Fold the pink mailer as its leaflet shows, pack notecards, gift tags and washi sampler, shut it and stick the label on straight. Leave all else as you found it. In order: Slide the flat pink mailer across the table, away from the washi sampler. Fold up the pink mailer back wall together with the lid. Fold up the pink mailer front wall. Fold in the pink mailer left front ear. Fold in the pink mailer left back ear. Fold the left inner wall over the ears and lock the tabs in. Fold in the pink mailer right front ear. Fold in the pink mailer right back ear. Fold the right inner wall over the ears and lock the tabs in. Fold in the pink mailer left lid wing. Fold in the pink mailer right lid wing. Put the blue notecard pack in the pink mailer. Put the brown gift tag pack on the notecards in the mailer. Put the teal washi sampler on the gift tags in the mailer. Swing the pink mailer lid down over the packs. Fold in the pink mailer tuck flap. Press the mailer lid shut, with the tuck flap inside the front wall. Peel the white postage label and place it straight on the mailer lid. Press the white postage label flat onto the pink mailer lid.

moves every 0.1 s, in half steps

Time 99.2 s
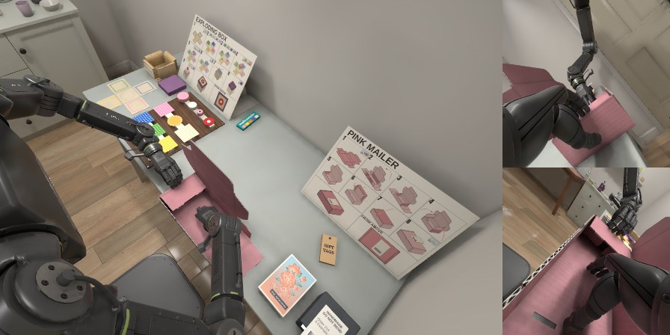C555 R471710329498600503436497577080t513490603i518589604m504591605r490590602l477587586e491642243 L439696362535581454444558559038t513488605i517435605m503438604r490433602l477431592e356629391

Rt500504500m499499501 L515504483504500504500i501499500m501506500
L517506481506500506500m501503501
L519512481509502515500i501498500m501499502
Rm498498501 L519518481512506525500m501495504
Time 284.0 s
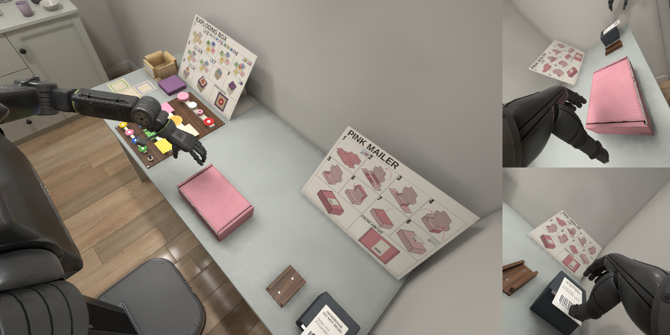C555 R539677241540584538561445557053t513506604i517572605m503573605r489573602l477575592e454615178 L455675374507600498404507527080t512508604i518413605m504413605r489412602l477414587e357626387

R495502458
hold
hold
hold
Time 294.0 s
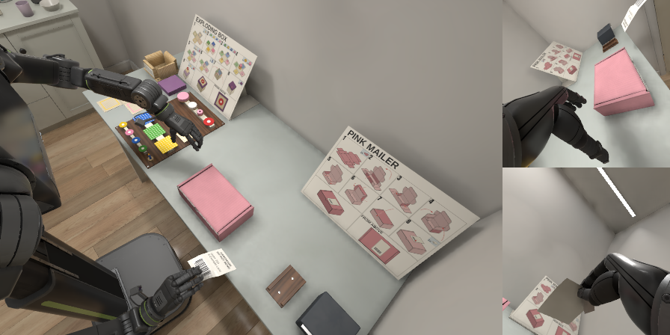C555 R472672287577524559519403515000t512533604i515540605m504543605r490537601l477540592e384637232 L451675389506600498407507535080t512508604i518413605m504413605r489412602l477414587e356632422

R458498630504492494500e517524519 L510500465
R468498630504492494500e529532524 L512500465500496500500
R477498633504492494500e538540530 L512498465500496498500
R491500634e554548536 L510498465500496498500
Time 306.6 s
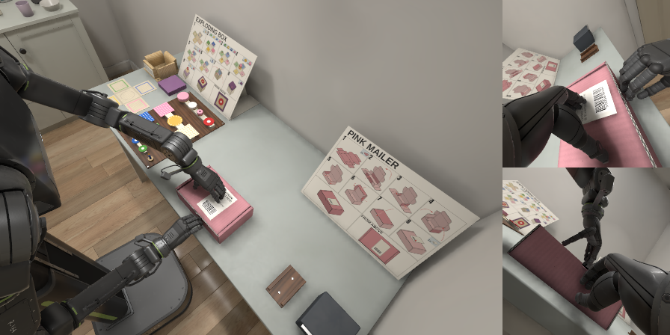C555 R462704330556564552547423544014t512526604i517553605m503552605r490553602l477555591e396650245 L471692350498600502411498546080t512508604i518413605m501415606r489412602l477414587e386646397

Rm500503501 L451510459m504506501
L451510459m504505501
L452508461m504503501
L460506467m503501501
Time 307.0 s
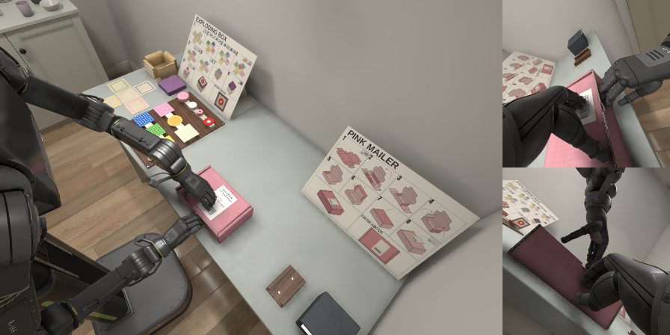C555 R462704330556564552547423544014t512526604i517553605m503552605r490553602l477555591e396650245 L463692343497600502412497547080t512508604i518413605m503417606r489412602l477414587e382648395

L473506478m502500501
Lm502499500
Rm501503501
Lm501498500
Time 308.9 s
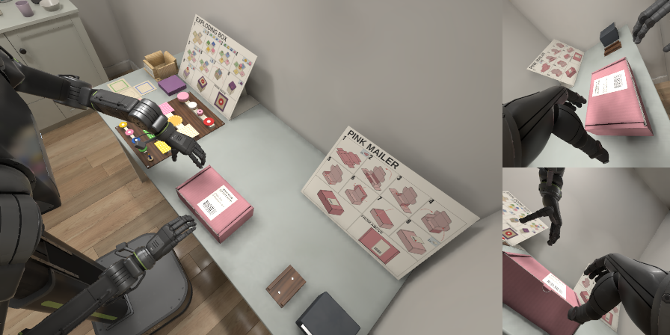C555 R459682317557562554545422543061t512502604i518576605m504577606r490577602l477577591e389637228 L455675372506600498403506525080t512508604i518413605m504412605r489412602l477414587e363642411

Rl500499501
hold
hold
Rl500501500
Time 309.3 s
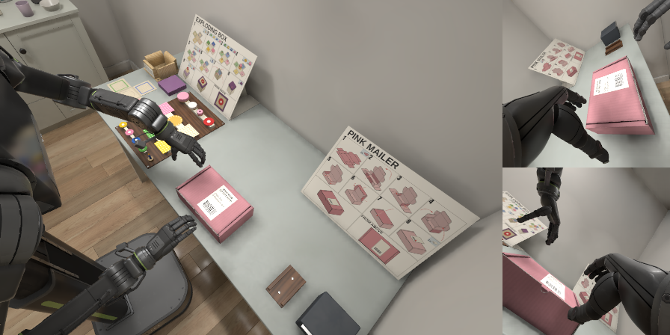C555 R459682317557562554545421543061t512502604i518576605m504577606r490577602l477576591e389637228 L455675372506600498403506525080t512508604i518413605m504412605r489412602l477414587e363642411

R498500498
R496500498
hold
hold
hold
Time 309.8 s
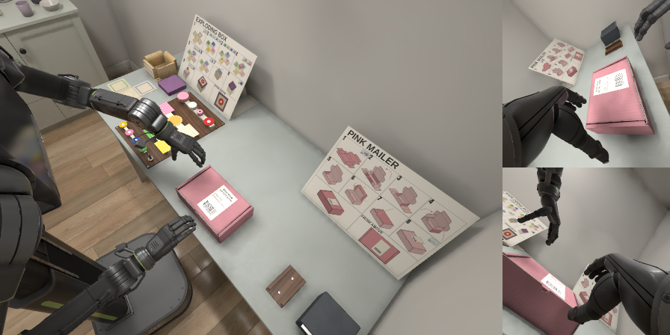C555 R459682316557562554545421543061t512502604i518576605m504577606r490577602l477577591e389637228 L455675372506600498403506525080t512508604i518413605m504412605r489412602l477414587e363642411

hold
hold
hold
hold
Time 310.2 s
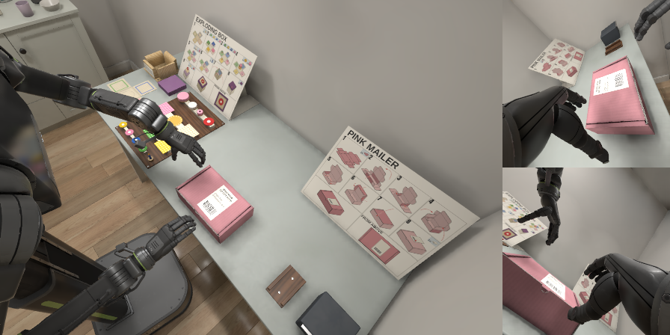C555 R459682316557562554545421543061t512502604i518576605m504577606r490577602l477577591e389637228 L455675372506600498403506525080t512508604i518413605m504412605r489412602l477414587e363642411

hold
hold
hold
hold
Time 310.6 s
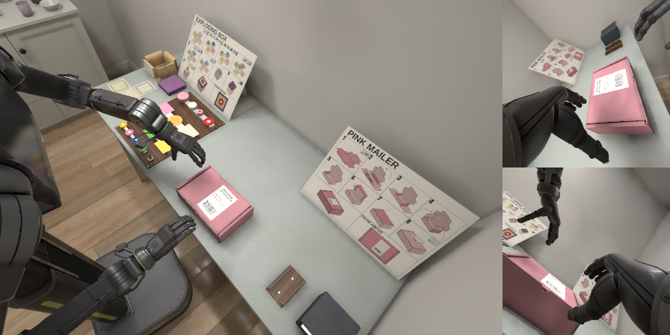C555 R459682316557562554545421543061t512502604i518576605m504577606r490577602l477577591e389637228 L455675372506600498403506525080t512508604i518413605m504412605r489412602l477414587e363642411

done
